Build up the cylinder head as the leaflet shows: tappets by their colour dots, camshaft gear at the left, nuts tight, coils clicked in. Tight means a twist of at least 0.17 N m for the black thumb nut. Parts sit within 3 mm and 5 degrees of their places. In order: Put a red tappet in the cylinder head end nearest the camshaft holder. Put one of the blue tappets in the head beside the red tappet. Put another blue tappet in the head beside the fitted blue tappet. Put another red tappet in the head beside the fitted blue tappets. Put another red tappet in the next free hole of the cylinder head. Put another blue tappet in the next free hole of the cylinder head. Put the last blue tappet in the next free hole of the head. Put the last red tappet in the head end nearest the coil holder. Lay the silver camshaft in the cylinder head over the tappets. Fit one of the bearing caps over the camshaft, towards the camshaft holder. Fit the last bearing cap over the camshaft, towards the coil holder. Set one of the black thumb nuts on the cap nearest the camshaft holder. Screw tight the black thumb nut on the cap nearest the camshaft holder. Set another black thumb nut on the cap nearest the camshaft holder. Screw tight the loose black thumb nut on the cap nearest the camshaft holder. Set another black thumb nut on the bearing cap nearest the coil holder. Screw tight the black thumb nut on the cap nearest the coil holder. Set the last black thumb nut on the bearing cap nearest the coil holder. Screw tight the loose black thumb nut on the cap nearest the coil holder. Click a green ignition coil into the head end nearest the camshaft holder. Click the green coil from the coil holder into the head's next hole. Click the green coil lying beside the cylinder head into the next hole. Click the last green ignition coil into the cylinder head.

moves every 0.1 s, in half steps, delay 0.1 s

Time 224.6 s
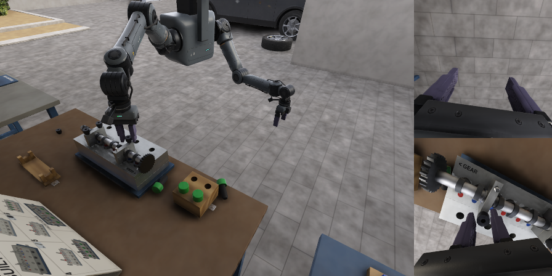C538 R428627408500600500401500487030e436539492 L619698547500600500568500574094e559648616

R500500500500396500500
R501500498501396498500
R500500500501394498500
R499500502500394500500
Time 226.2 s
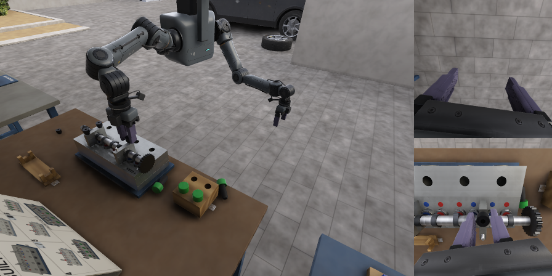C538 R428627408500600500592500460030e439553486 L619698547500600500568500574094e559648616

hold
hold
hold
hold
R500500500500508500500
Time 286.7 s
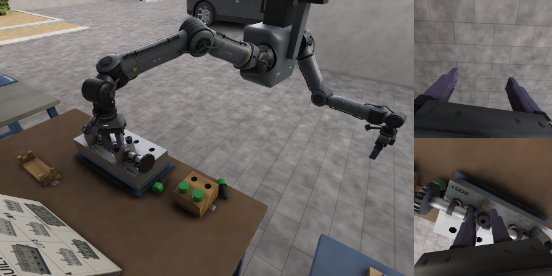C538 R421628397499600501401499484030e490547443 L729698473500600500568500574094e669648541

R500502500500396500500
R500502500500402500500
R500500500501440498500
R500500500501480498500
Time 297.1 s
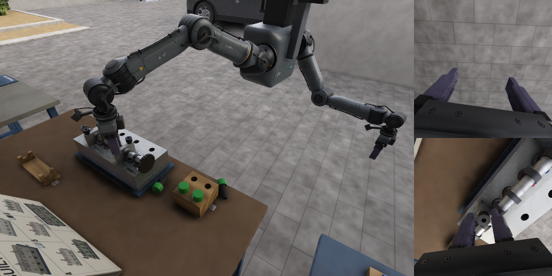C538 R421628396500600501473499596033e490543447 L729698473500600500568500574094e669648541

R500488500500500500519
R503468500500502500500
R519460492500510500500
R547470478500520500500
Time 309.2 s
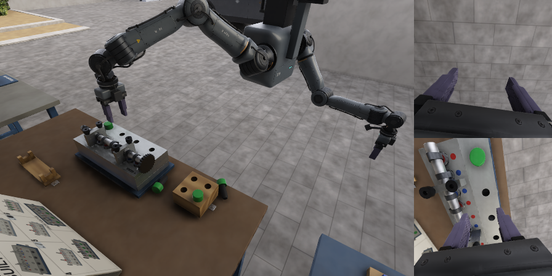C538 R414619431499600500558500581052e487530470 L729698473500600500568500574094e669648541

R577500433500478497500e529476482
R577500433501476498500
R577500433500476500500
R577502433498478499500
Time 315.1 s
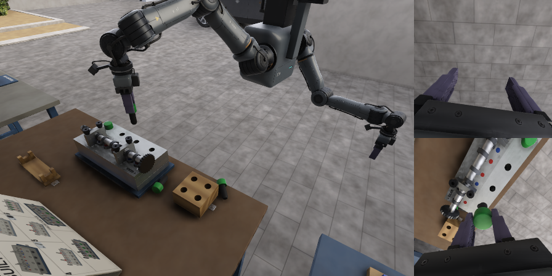C538 R431601420500600500481500598034e494522471 L729698473500600500568500574094e669648541

R432554562
R437564555
R446570547
R456570537
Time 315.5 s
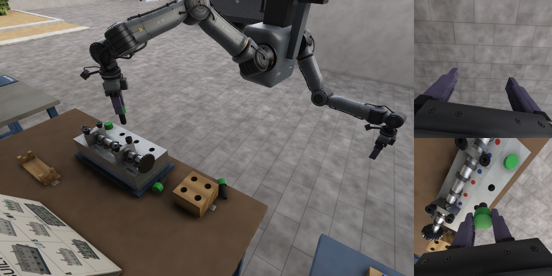C538 R416612434501600500481500598034e486530474 L729698473500600500568500574094e669648541

R475560523
R490548510
R497526500
hold
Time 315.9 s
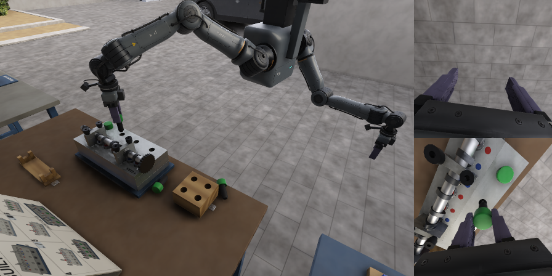C538 R409626439500600500481500598034e480538476 L729698473500600500568500574094e669648541

R500498500
hold
R500500500
R501508498
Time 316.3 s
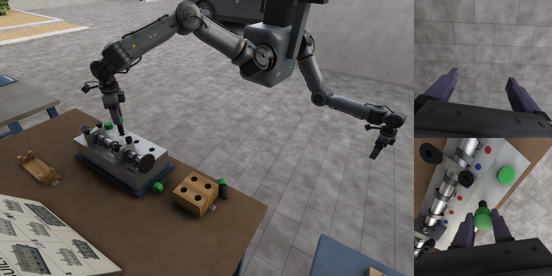C538 R409627439500600500481500598034e479538476 L729698473500600500568500574094e669648541

R501514498
R501516498
R500514500
R500508500
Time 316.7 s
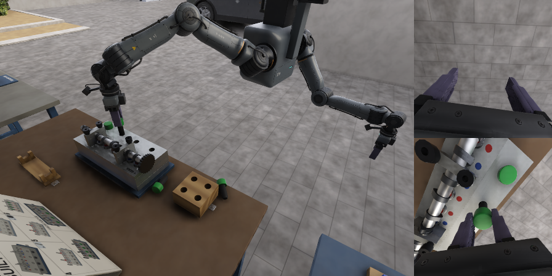C538 R409629439500600500481500598034e479539476 L729698473500600500568500574094e669648541

hold
R500500500
hold
R500504500
R500520500
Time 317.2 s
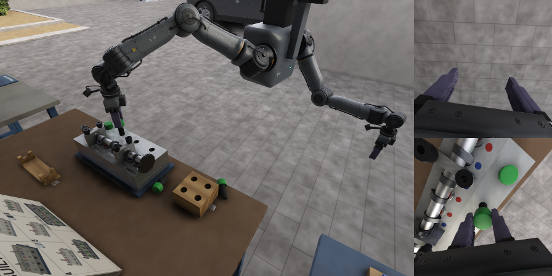C538 R409631439500600500481500598034e478540476 L729698473500600500568500574094e669648541

R500536500
R500544500
R500544500
R500538500
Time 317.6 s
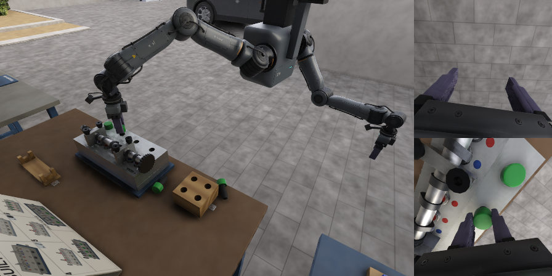C538 R409639439500600500481500598034e476543477 L729698473500600500568500574094e669648541

R500530500
R500518500502500501500
hold
hold
R502518501
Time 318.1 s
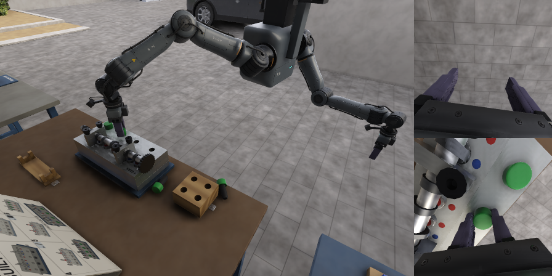C538 R409642439500600500482500598034e475545477 L729699473500600500568500574094e669648541

hold
R500524500
R500530500502498501500
R500534500
R500532500
R500524500
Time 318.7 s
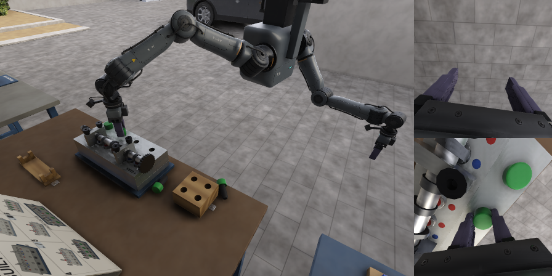C538 R409642439500600500481500598034e475545477 L729699473500600500568500574094e669648541

R500512500
R500504500499500502500
R500496500
R500492500
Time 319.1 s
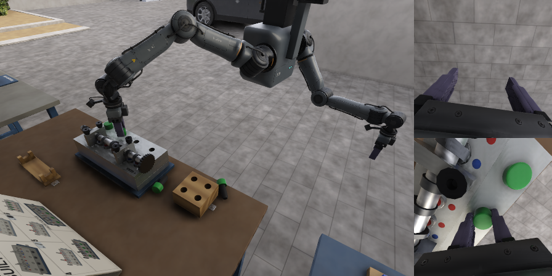C538 R409642439500600500481500598034e475545477 L729698473500600500568500574094e669648541

R500490500
hold
hold
R500490500500500500511
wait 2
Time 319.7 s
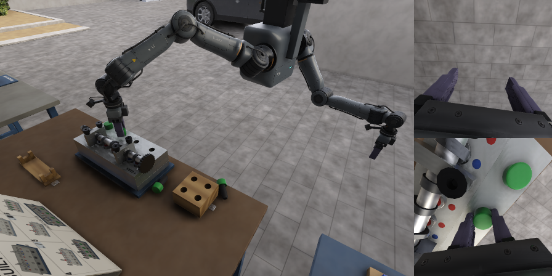C538 R409642439500600500481500598034e475545476 L729698473500600500568500574094e669648541

hold
hold
hold
R500488500
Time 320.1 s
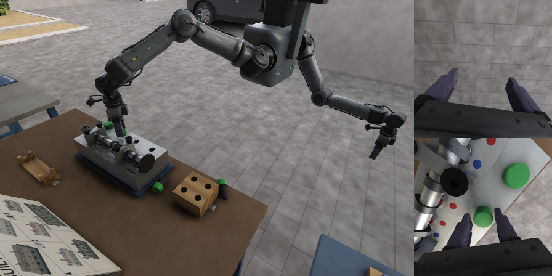C538 R409640439500600500481500598045e476545477 L729698473500600500568500574094e669648541

R500466500
R502442497499502502500
R506422492
R520424477498508506540
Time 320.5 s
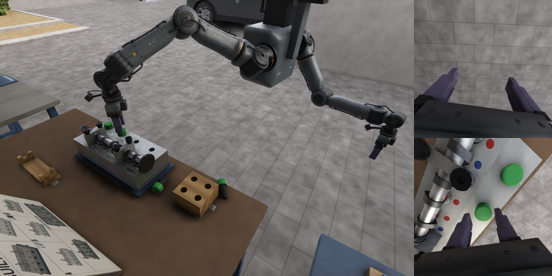C538 R410633439499600500482500598045e478541477 L729698473500600500568500574094e669648541

R542446452495516514540
R553470445495518514540e514474528
R543488450496516512540e485516536
R533494460495514509540e461552541
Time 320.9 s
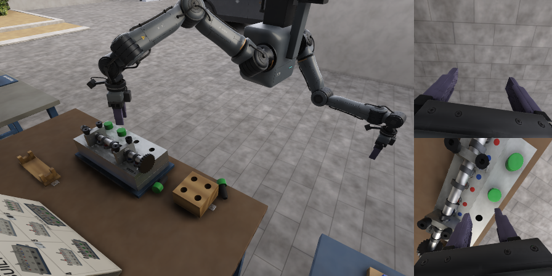C538 R417621430491600497491502600046e483532481 L729698473500600500568500574094e669648541

R532492469497512508529e466550532
R537492465497512510500e485524516
R551492446496518515500e502496494
R564494430495522519500
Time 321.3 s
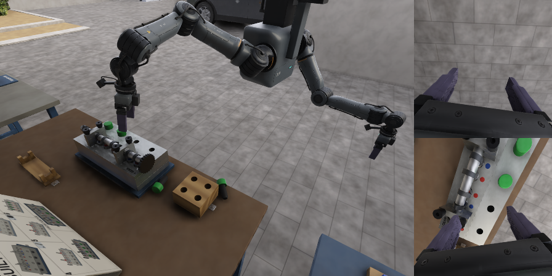C538 R425619422483598495501505600090e477540487 L729698473500600500568500574094e669648541

R567500426496524522500
R568504428497524520500e522480439
R566510430500522520500e531476420
R566514430500522520500e541476408
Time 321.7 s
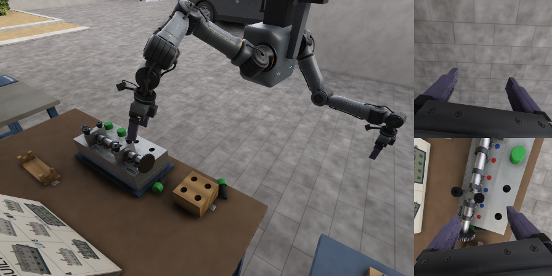C538 R440618406467594497518510598090e480537478 L729698473500600500568500574094e669648541

R567520433500522520500e555474399
R559534440500520520500e558488398
R547560453499516514500e544510410
R530578470500510510500e521530430
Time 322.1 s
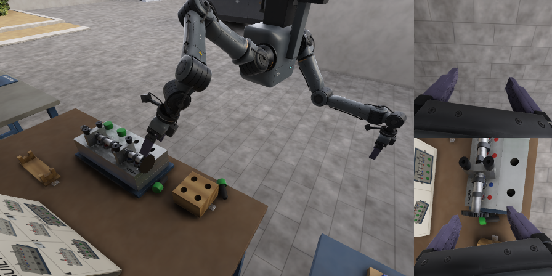C538 R454623392452588503531513594090e491533457 L729698473500600500568500574094e669648541

R514584485
R505584494
R501576498
R500566500
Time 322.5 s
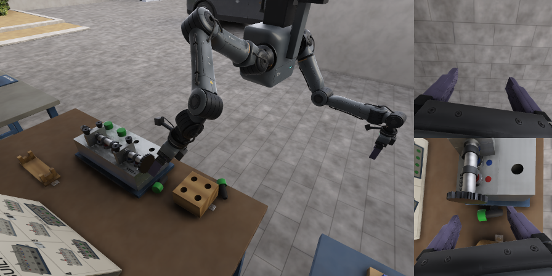C538 R458641388448585506535515592090e493541445 L729698473500600500568500574094e669648541

R500554500
R500540500500502500500
R500518500
R500504500
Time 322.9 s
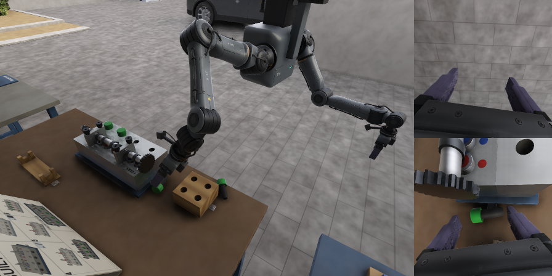C538 R458654388449586506536515592090e492548440 L729698473500600500568500574094e669648541

hold
hold
R500518503500498500500
R500536503
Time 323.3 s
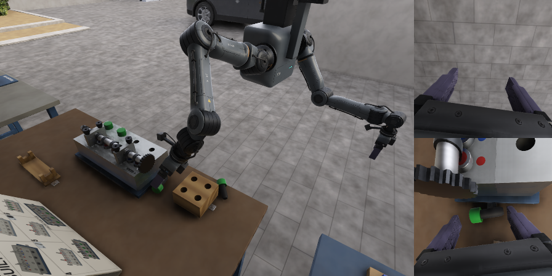C538 R458654387449586506536515592090e492548440 L729698473500600500568500574094e669648541

R500540503
R502534501
R500520500
R500506500
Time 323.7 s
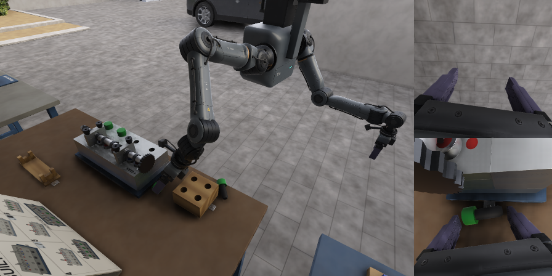C538 R458663388449586506535515592090e491552438 L729698473500600500568500574094e669648541

hold
R500500500500498500460
R500500500500500500460
R500500500500500500460
hold
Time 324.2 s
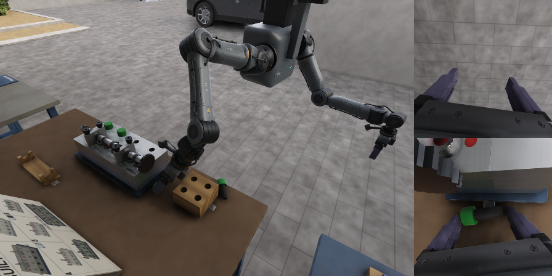C538 R458663388448586506535515592090e491553438 L729698473500600500568500574094e669648541

hold
R500500500500500500460
R500498500500500500490
R501494498500494500490
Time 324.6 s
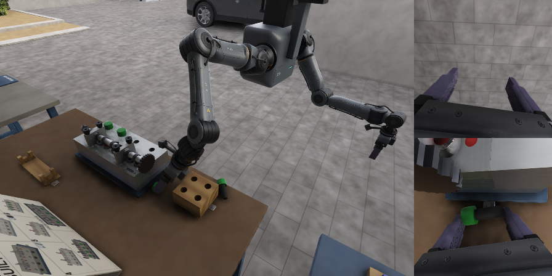C538 R458663388448586506535515593076e491553438 L729698473500600500568500574094e669648541

R503488500500488500490
R503490500500484500500
R503496500500480500500
R503496500500478500500
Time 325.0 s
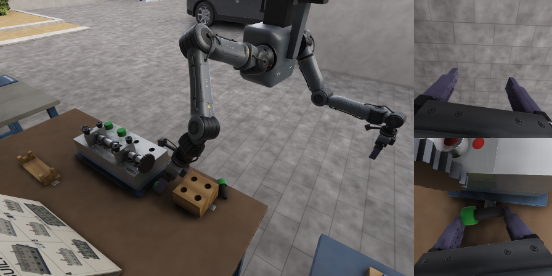C538 R459661388448586500525515596076e491550440 L729698473500600500568500574094e669648541

R504498501500478500500
R504500501500478500500
R504502501500480500500
R503506500500484500500
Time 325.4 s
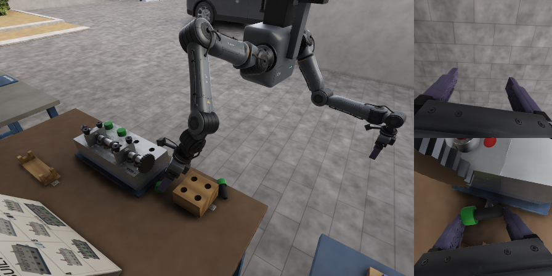C538 R460661388449586492509515599076e491546442 L729698473500600500568500574094e669648541

R502508501500488500500
R502506501
hold
hold
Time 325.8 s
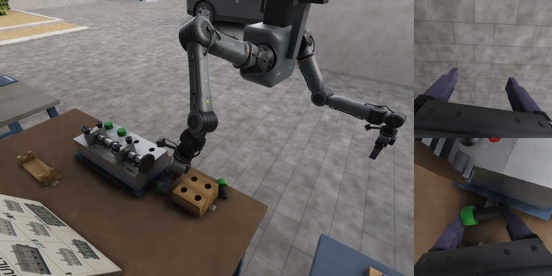C538 R460663388450586488502515599076e491545443 L729698473500600500568500574094e669648541

hold
R500500500500500500510
R500500500500500500509
hold
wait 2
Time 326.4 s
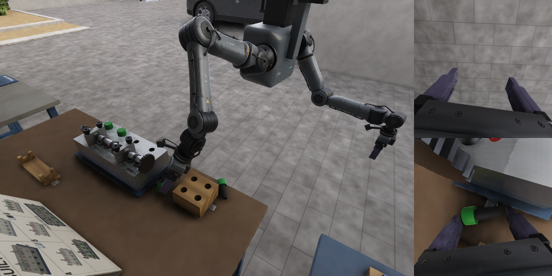C538 R460663388450586488502515599085e491545443 L729698473500600500568500574094e669648541

hold
R500488500
R500464500
R500440497500496497469
R498422496499490494500
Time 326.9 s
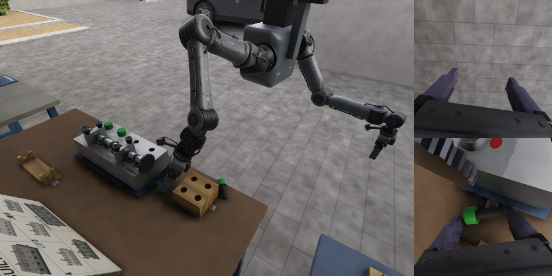C538 R460659388450586488502515599085e491543445 L729698473500600500568500574094e669648541

R499410494502484491500
R502402491504480485500
R503400492505474481500
R502406491505472481500
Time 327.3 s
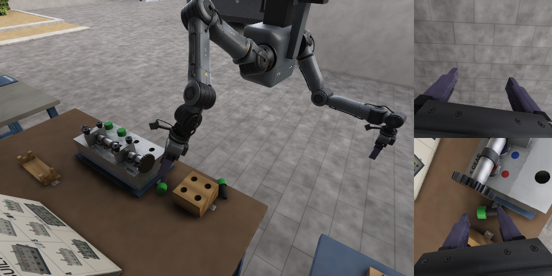C538 R461640387458589484491514599054e492531456 L729698473500600500568500574094e669648541

R502424491505470481500
R502450491507470480500
R502472491510470480500
R503486492509470482500
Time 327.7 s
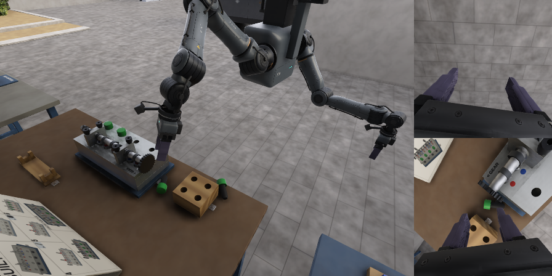C538 R461623385475595480471512595054e494524466 L729698473500600500568500574094e669648541

R502496494509468482500
R502500494511468483500
R502500494512470484500
R501500496514470485500
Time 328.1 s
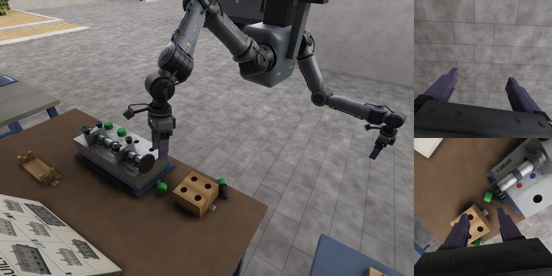C538 R462621384493599484451510586054e493525463 L729698473500600500568500574094e669648541

R501500496515468487500
R500500497517470488500
R500502497519470489500
R500502497519468489500
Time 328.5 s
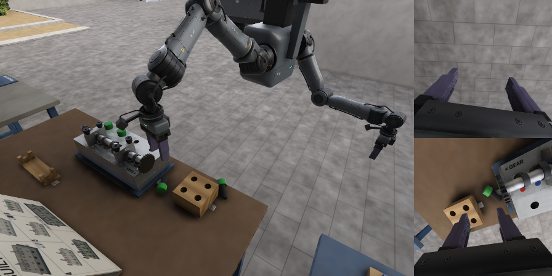C538 R462621383507600496432507573054e497528454 L729698473500600500568500574094e669648541

R500500497517468491500
R497500498518470493500
R497500498518470493500
R497500498519470492500
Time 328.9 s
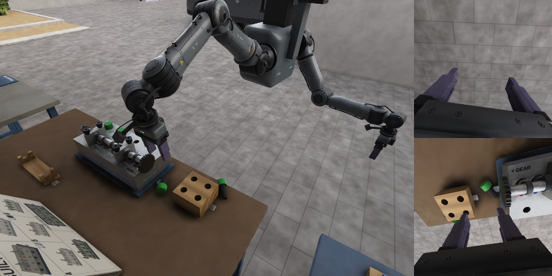C538 R461621382512598513417503556054e503533441 L729698473500600500568500574094e669648541

R497500498519468495500
R497500498521468496500
R497500498521470496500
R494502498520470497500
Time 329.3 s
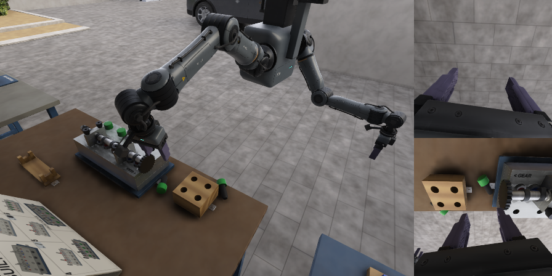C538 R461621382512595530406501534054e510541429 L729698473500600500568500574094e669648541

R494502498518468496500
R494506498518470496500
R494522498517476498500
R496544499513482500500
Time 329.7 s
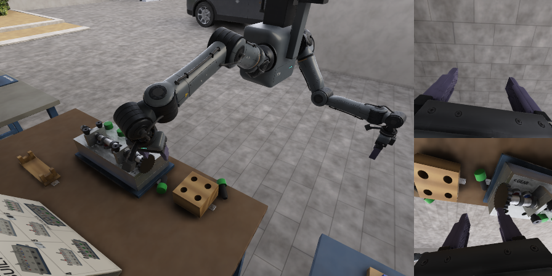C538 R459621381505589546401500511054e514550422 L729698473500600500568500574094e669648541

R498562499507488500500
R498570499503494500500
R500574500
R500576500
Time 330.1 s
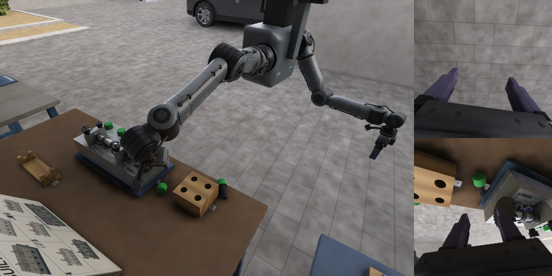C538 R459634381501585553400500501054e514559418 L729698473500600500568500574094e669648541

R500576500
R500576500
R501568498
R501556498
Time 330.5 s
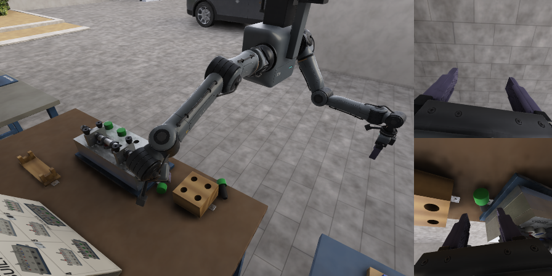C538 R459650381501585553400500502054e511569417 L729698473500600500568500574094e669648541

R500538497
hold
R498502499
hold
